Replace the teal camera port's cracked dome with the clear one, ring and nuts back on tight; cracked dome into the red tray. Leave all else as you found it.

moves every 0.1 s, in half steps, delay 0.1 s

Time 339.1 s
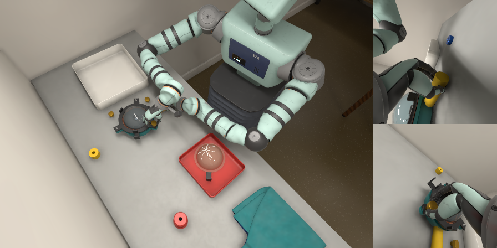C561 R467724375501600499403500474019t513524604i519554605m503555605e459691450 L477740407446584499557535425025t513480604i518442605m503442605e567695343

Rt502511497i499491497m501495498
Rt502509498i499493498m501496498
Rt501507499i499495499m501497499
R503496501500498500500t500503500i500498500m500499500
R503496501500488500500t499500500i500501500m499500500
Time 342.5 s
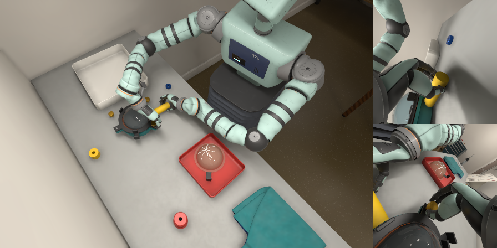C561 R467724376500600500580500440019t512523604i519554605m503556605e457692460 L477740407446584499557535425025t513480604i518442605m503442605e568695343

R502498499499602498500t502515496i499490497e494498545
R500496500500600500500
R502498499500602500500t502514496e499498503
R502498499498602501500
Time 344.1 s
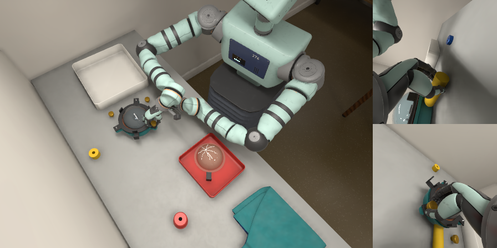C561 R467724375500600500402500479019t514524604i518555605m503555605e458687448 L477740407446584499557535425025t513480604i518442605m503442605e567695343

R504498502502446499500t500499500i500502500m500502500
R504498502502406499500t500499500i500502500m500503500
R504496502499386498500t500498500i500502500m500503500
R504496502497380499500t500495500i500505500m500504500
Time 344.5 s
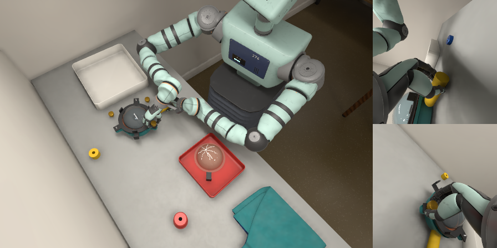C561 R467724375501600501417501444023t514522604i519558606m503558605e457692456 L477740407446584499557535425025t513480604i518442605m503442605e567695343

R501496502496380501500t499495500i499505500
R500496500496382501500i499503500
R500494500497382499500e500502507
R500494500497382499500
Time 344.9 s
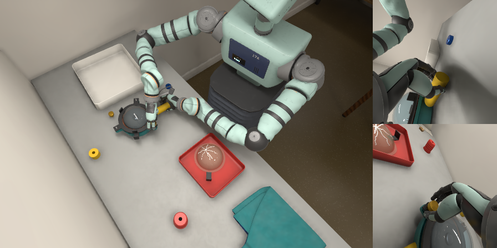C561 R467725376500600501492501400032t513518604i518563606m503561605e456692469 L477740407446584499557535425025t513480604i518442605m503442605e568695343

R502494499498382497500i500499500
R502494499498382497500
R502496499497382499500
R501494497497390499500
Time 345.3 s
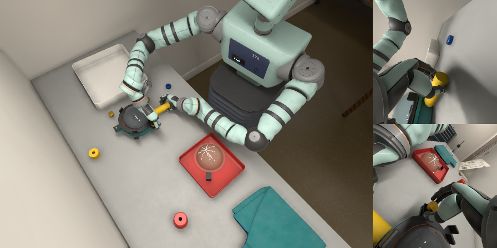C561 R467724376500600501564501423032t513517604i518562606m503562605e456691461 L477740407446584499557535425025t513480604i518442605m503442605e568695343

R501494497499432498500
R502494499500476500500
hold
R503496501
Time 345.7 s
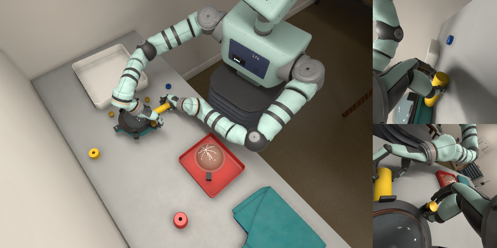C561 R467724375501600500597499476032t513517604i518562606m503562605e458688449 L477740407446584499557535425025t513480604i518442605m503442605e567695343

Rt500502500i500496500m501497500
Rt500504500i500494500m501495500
R501496502i500494500m500495500
Rt499504500i500494500m500495500
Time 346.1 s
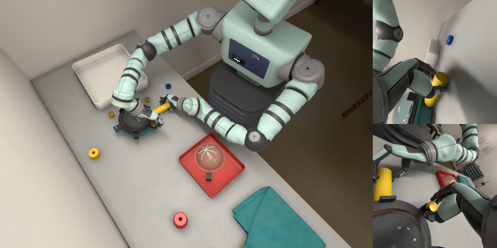C561 R467724375500600500597500477028t513518604i518559606m504559605e458688448 L477740407446584499557535425025t513480604i518442605m503442605e568695343

Rt499503500i500494500m500495500
Rt500503501i500499500m500495500
Rt500501500i500496499m500499499
Rt501508498i500492497m500498498
Rt501513496i499489496m500496498
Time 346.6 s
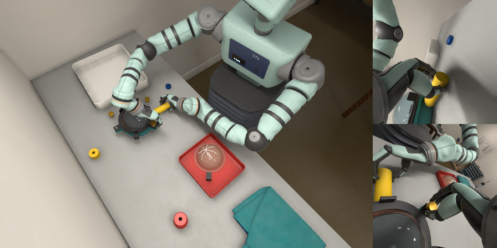C561 R467724376500600500597500477021t513522605i518554606m503556605e458688448 L477740407446584499557535425025t513480604i518442605m503442605e567695343

Rt501511497i499490497
Rt501512497i499490497m500495499
Rt501513496i499489496m500495498
Rt501514496i499488496
hold
Rm501495498
hold
R502496499500506500500
R502498499500542500500
R503498501500582500500e490526563
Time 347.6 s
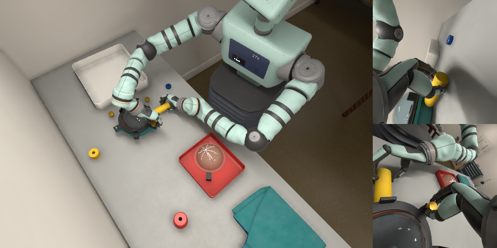C561 R467724376500600500596500471019t513523604i518554605m504555605e458688449 L477740407446584499557535425025t512480604i518442605m503442605e567695343

R503498501500598500500
R503498501500602500500
R502498499500602500500
R500498500498602501500e494498545
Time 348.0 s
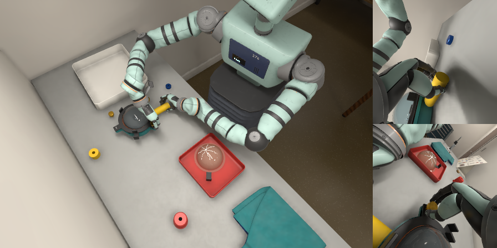C561 R467724375500600501551501414019t512523604i518554605m504555605e456691464 L477740407446584499557535425025t512480604i518442605m503442605e568695343

R501498502498602501500
R501498502499602498500
R501498502499602498500e504504481
R501498502500602500500
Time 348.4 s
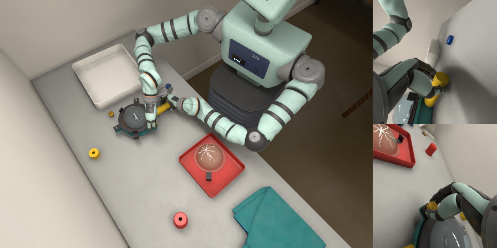C561 R467724375501600501477501403019t512523604i518554605m504555605e455690470 L477740407446584499557535425025t512480604i518442605m503442605e567695343

R501498502501602502500
R501498502501602502500
R501498502501602502500
R501498502501596502500
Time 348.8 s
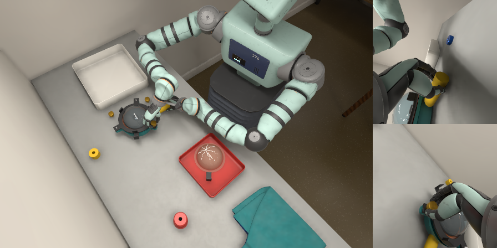C561 R467724375502600500421501438019t513523604i518554605m504555605e456690458 L477740407446584499557535425025t512480604i518442605m503442605e567695343

R501496502501560504500
hold
hold
hold
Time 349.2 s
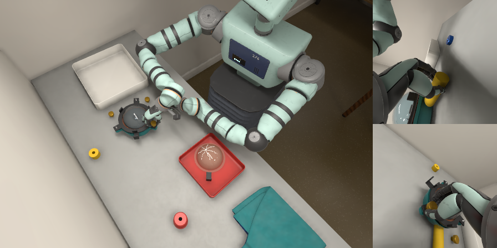C561 R467724375500600499402500479019t513523604i518554605m504555605e458686448 L477740407446584499557535425025t512480604i518442605m503442605e567695343

R503498501502496499500t500507498i500494498m500498499
R503498501502486499500t499500500i500499500m500499500
R504498502500448500500t500499500i500501500m500501500
R504498502500406500500t500499500i500502500m500502500
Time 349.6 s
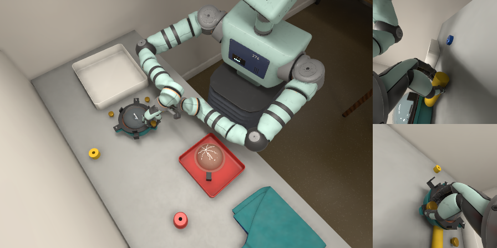C561 R467724375501600500405501470021t513522604i518555606m504555605e458687449 L477740407446584499557535425025t512480604i518442605m503442605e567695343

R504498502500386500500t500498500i500502500m500503500
R504496502498382501500t500497500i500502500m500503500
R504496502497382499500t500495500i500506500m500505500
R501496502497382499500t499497500
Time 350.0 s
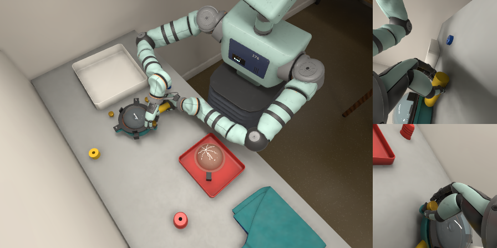C561 R467725375500600502459501409026t513520604i518558606m504559605e456691465 L477740407446584499557535425025t512480604i518442605m503442605e568695343

R500496500497382499500t499498500
R500496500497384499500i500501499e504508478
R502494499499384498500
R502496499499384498500i500499500
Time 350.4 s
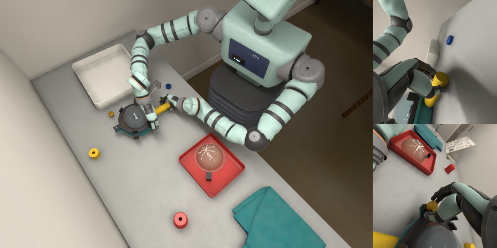C561 R467725376499600501544501410033t513517604i518562605m504562605e456691468 L477740407446584499557535425025t512480604i518442605m503442605e568695343

R502496499499384498500
R503494501499390498500
R504494499499430498500
hold
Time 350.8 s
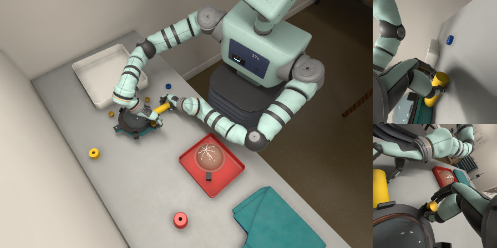C561 R467724376501600499595499470032t513517604i518562605m504562605e458689452 L477740407446584499557535425025t512480604i518442605m503442605e568695343

R503496501501496502500
hold
Rt500502500i500497500m500498500
Rt500505500i500494500m500495500
R503496501
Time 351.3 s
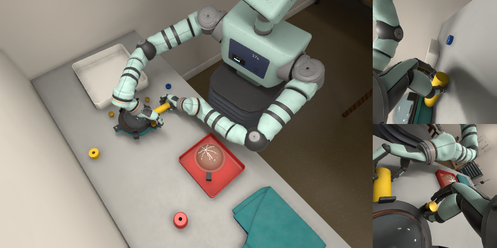C561 R467724375500600499597500475032t513517604i518562605m504562605e458688449 L477740407446584499557535425025t512480604i518442605m503442605e568695343

Rt500504500i500494500m500495500
Rt500501500i500494500m500495500
Rt500499500i500496500m500495500
Ri500500499m500495500
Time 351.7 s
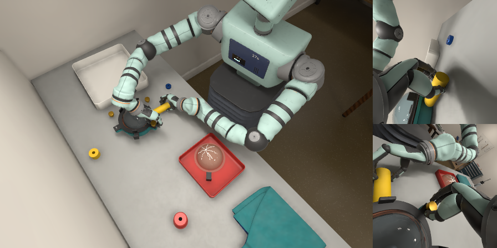C561 R467724375500600500597500475022t513521605i518555606m504555605e458688449 L477740407446584499557535425025t512480604i518442605m503442605e568695343

Rt500504500i500496499m500500499
Rt501511498i499492498m500498499
Rt501513497i499490497m500497498
Rt501511497
Rt501512497i499489497m500495499
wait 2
Rt501513497
Rt501514496i500488496m500495498
R500498500500508500500t501516496i500487496
